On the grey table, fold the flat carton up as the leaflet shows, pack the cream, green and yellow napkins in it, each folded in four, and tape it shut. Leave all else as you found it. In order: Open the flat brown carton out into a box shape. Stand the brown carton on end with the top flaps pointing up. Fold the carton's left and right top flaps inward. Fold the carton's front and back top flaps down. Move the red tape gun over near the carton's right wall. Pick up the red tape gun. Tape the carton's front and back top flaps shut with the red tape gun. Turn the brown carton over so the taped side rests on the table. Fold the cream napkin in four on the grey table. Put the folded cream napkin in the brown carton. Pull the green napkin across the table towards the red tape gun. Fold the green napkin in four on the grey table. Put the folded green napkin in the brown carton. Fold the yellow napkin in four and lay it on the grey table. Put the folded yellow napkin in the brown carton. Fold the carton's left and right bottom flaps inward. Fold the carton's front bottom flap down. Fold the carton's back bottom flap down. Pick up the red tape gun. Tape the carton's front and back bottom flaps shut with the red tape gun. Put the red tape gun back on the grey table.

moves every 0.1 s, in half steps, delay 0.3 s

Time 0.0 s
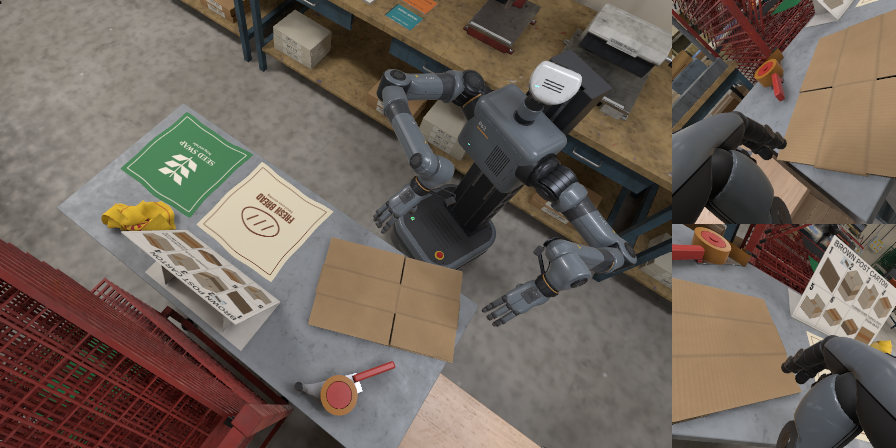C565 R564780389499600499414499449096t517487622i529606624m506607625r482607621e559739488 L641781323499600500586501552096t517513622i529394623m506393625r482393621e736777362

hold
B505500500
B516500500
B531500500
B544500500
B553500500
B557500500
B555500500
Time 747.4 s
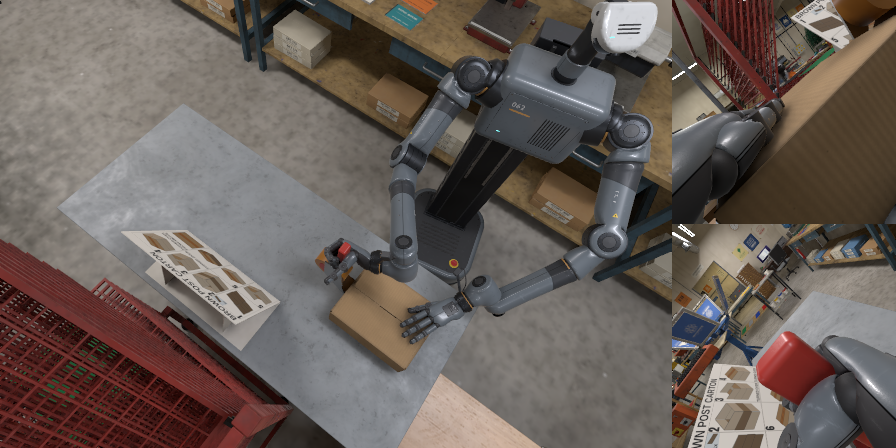C565 R503752341411517458462521590026t516492623i524534575m506534576r488531574e569748424 L584808314461589478578545543025t557396574i533359599m506350604r478356597e698738357

L504520501i499502502m499501501
R504500498497502493500 L504522501504502491500i499502501m499502502
R505500496496502492500 L504524501i499502502m499502503r500501501
R503500495496500492500 Li499503503m499503504r500501502
R502500494495500489500 Li499504504m499503504
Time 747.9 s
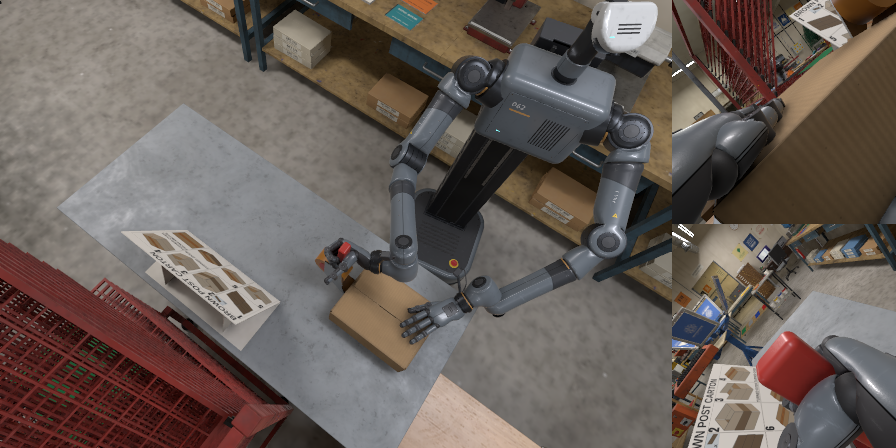C565 R504752341411517458462522590026t516492623i524534575m506534576r488531574e569748424 L585809314461590480579544544028t557397574i533357596m506347601r478356596e698739358

R503500492495502489500 Li499504504m499504504r500501502
R506500492494502488500 Lm499504504
R507500493 Li499503504m499504505
R507500493492502490500 Lm499504505r500502502
R506500492491502489500 L502520501i499503504m499505506
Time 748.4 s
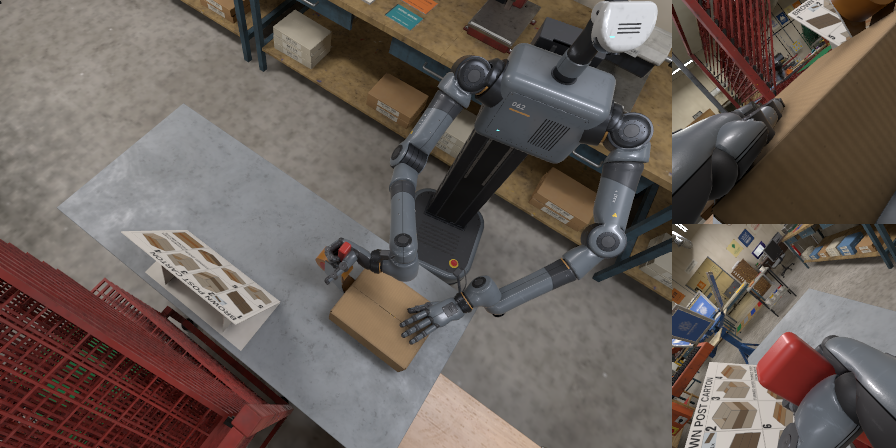C565 R504752341411519458463524590026t516491623i524534575m506534576r488532575e569748424 L585810314462590480579543543029t557397574i533357595m506346600r478355596e698738357

R506500492 Li499504505m499504505r500502503
Li499504505m499504505r500502503
Li499504505m499504504
Li499505505m499503504r500502502
R505500493494502488500 Lm499503503r500502502
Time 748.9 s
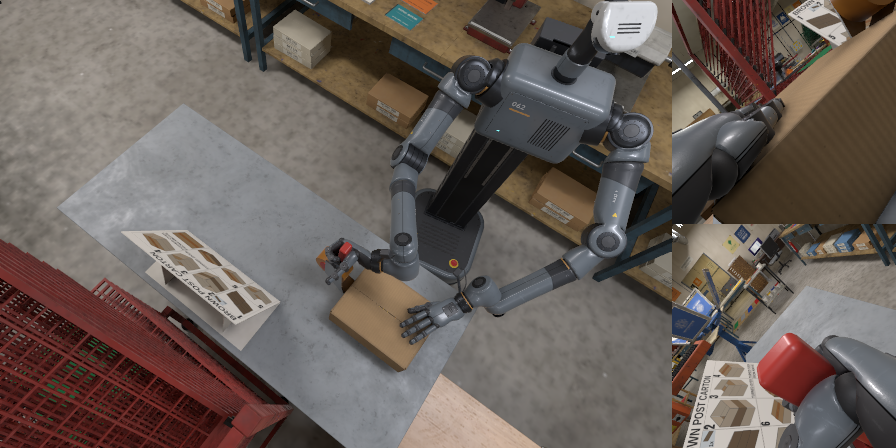C565 R504752341412519458463526589027t515491623i524534575m506534576r488532575e569748424 L585809314462590480579543544029t557397574i533357596m506346601r478355596e698738357

Lm499504504
Lm499505505
Li499504505m499505505r500502502
R506500492492500490500 Li499504505m499504503
R507496490494496491500 Li499504505m499504503r500502502
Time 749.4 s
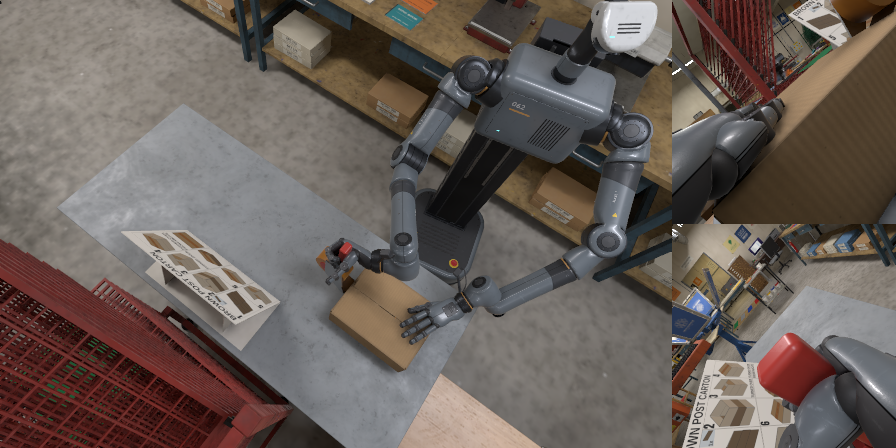C565 R504752341412520458463526589027t515491623i524534575m506534576r488533575e569748424 L585809314462590479579543543028t557397574i533358596m506347602r478356597e698738357

R508490491494494491500 Lm499503502
R510482490493494493500 Li499504504m499503502
R510478490e508502496 Li499504504m499503502
R508476488496500492500e514502490 Li499504504m499503501
R508476488e514498487 Lm499502500
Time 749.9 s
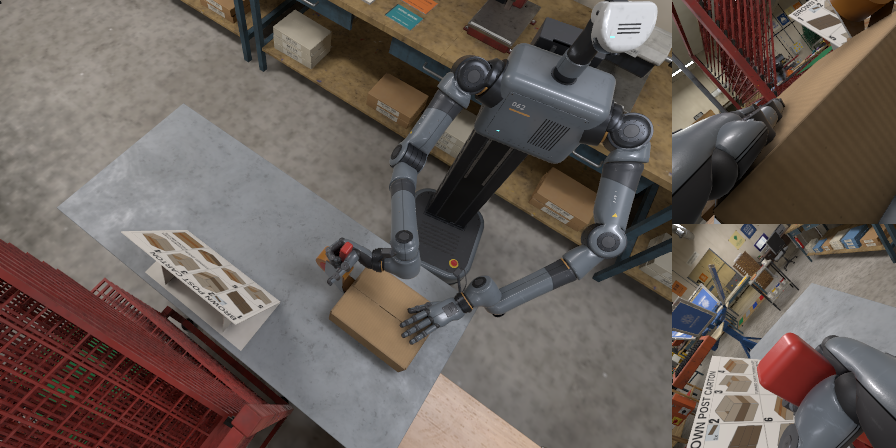C565 R505750340414518453458525587027t515491623i524534575m506534576r488532575e569749426 L585809314462590479579544543027t557397574i533358597m506347602r478356597e698739357

R510476490496502492500 Li499504504m499501499
R510478490 Li499504504m499503501
R507478490496502492500 Li499504505m499504502
R507478490 Li499504505m499503502
R511482488495502494500 Li499504505m499502502
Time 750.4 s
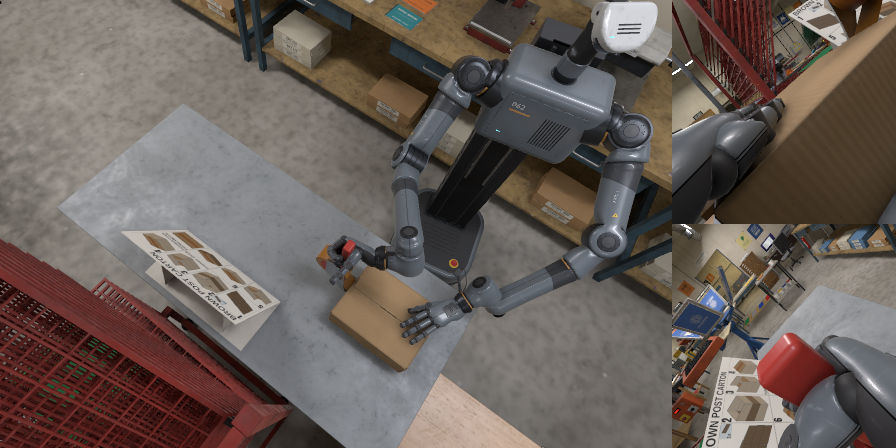C565 R506744339414518453457523587027t515491623i524534575m506534576r488532575e570750425 L585809314462590479579543543028t557397574i533357596m506347599r478355596e698738357

R514484487496502495500 Li499504505m499502503
R517488485499500497500 Lt500500499i499505505m499502503
R522488481501500498500 Li499504505m499502504
R526492479502502501500 Lt499500500i499504504m499503504
R529494476504502505500 Li499505505m499503504
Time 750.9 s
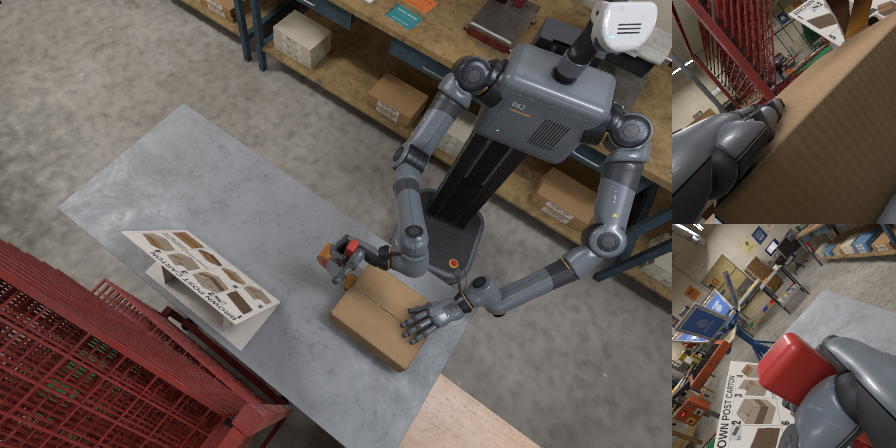C565 R508739337413515453456520588027t515491623i524534575m506534576r488532575e570748423 L585809314462590480579543544028t557397574i533357596m506347599r478355596e698738357

R530498474507502507500 Li499505505m499503504r501503504
R531496473509502508500 Li499505505m499503505
R534496472508502510500 Lt499499500i499505505m499504505
R535498473508502510500e512484479 Lt498499500i499505505m499504505
R533500474509500511500 Lt496499500i499505506m499503505r500502502
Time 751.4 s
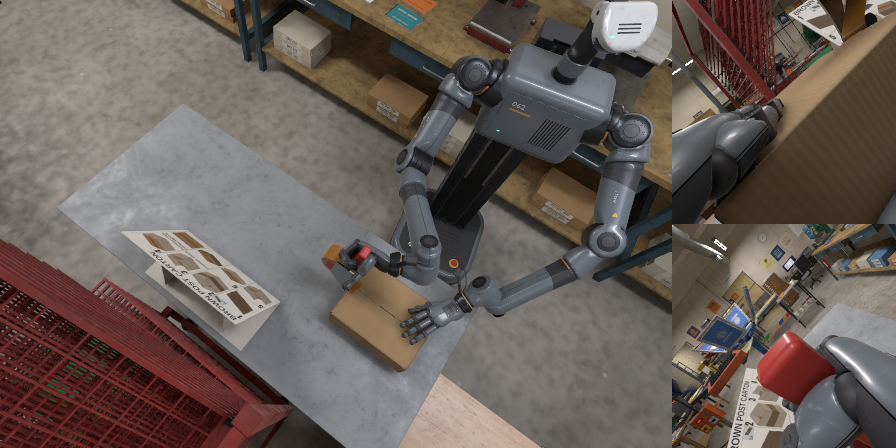C565 R515736333412509454455507589027t516491623i524534575m506534576r488532575e573746418 L585809314462590479579543544028t556397574i533357596m506347600r478355597e698738357

R530500474509500511500 Lt497500501i499505506m499504505
R526502477509502508500 Li499505506m499504505r500503503
R524504480507502505500 Li499505506m499504504
R519504484502500501500 Li499505506m499503503r501503503
R516504484499500497500 Li499505505m499503503
